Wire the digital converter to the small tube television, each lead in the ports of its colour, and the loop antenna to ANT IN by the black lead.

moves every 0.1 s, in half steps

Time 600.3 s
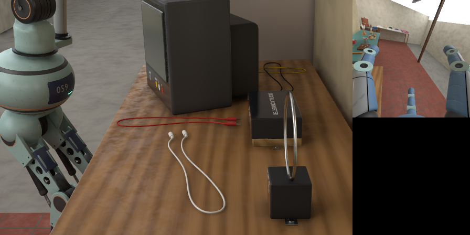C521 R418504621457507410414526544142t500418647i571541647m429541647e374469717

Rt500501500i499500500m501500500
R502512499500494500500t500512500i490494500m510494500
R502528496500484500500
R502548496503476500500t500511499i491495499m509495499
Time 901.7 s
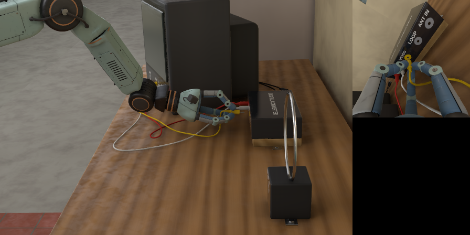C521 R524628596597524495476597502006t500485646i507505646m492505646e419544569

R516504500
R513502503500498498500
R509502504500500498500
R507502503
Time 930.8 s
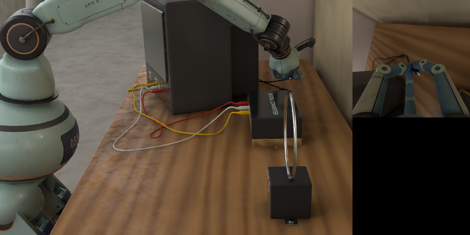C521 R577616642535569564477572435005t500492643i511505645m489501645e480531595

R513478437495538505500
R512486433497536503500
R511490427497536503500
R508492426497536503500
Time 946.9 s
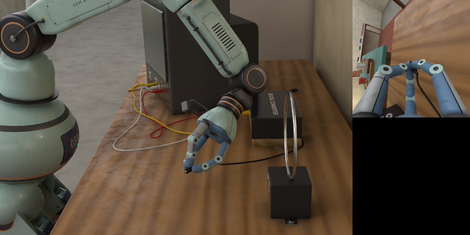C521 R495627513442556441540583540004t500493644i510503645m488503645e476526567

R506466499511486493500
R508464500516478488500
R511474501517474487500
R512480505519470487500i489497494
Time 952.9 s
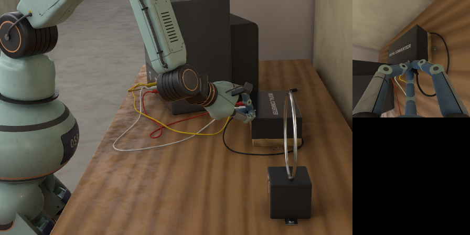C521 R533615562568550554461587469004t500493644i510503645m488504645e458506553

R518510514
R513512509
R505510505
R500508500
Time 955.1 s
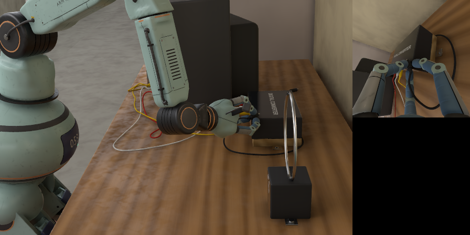C521 R535621563573528562479596482014t500484646i514503645m486504645e465522545

Rt500500501i496503501m504503501
Rt500499501i496503502
R500504502m504501501
Ri496499501m499501501
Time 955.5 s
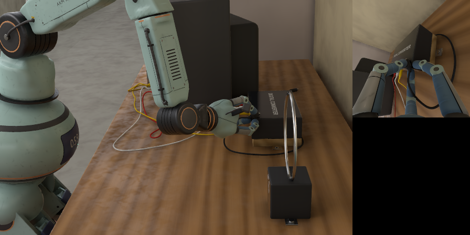C521 R534621564573528562479596482013t500481647i510506647m489506646e465522545

Rt500501499i495497500
Ri495497499
Rt500505498i496498497m504498498
Rt500509497i493496495m509496496
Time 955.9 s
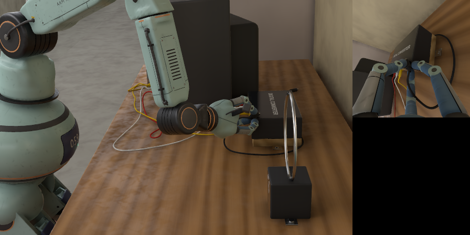C521 R535621563573528562479596482013t500480647i508505647m487507647e465522545

hold
hold
hold
hold
hold
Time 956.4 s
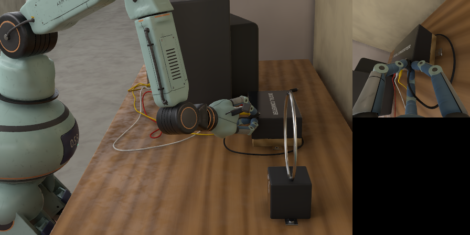C521 R534621563573528562478596482011t500482647i508504646m489506646e465522545

R500500502
R500498502
R500496500
R502496501
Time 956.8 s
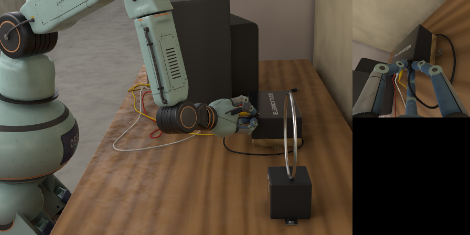C521 R534621563573528562478596482009t500484647i507505646m490506646e465521545

R502496501
R502494501t500507497i492495496m508495496
R500494500t500508497i491494495m509494495
R500492500t500508496i490493494m510493494
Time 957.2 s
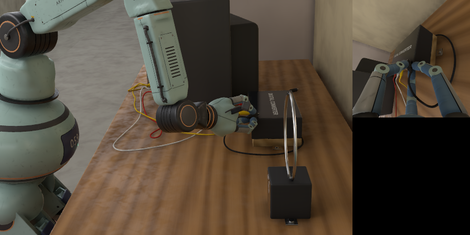C521 R534620563573529562478596481007t500485646i507506646m491507646e465521546

R500492498t500509496i489492493m511493494
R495490495t500510495i488491492m512492493
R489486490t500511495i487491492
R487486491t500512494i486491491m513491492
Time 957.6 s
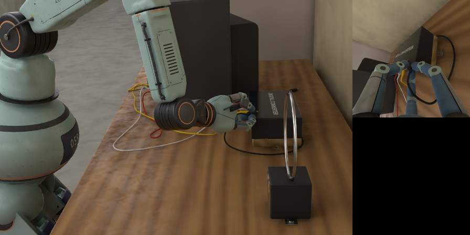C521 R533618563573528562478596481006t500485646i506505646m492506646e463519545

R492492494i486490490m514491491
R498498499
hold
hold
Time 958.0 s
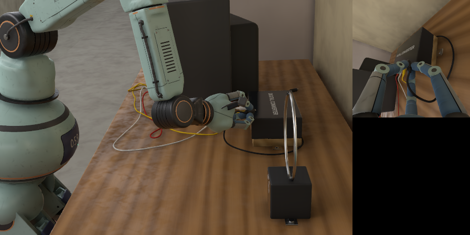C521 R532616562573528562478596482006t500485646i506505646m492505645e462518545

R491490482499504502500
R481484464497510505500
R476488444494520508500
R479500431491526513500
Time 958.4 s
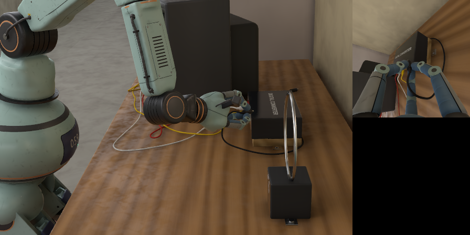C521 R529614554577532555474595481006t500485646i506505646m492505645e458513543

R478508419489528513500
R476510411490530511500
R477510407494530508500
R479510406495528503500
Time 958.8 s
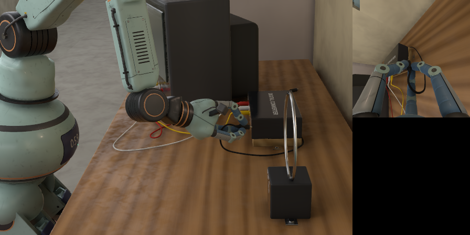C521 R524617535584542536462591482006t500485646i506505646m492505645e453510539

R478510404498528499500
R480508404500528494500
R480508402504526491500
R480508402503526489500
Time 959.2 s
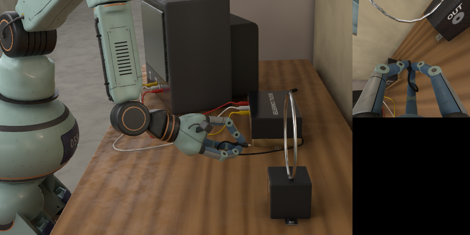C521 R520618513590539519463592490006t500485646i506505646m492505645e448514531

R478508402502526485500
R476510405504526483500
R475518409504524483500
R480526420502522485500
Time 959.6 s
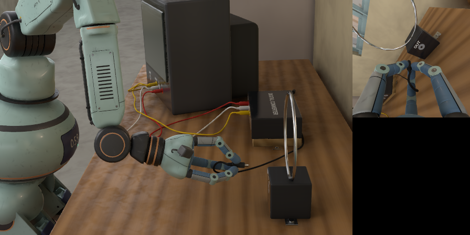C521 R515621492596527502473596499006t500485646i506505646m492505645e444523521

R498532449501516489500
R513534478500510494500
R514524497
hold
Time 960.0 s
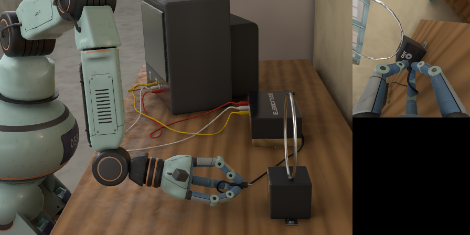C521 R516627485597522495478598502006t500485646i506505646m492505645e446532518

hold
hold
hold
hold
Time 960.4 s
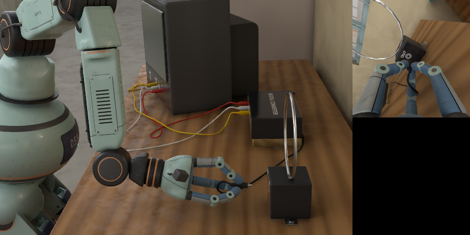C521 R516627485597522495478598502006t500485646i506505646m492505645e446532518

hold
hold
hold
hold
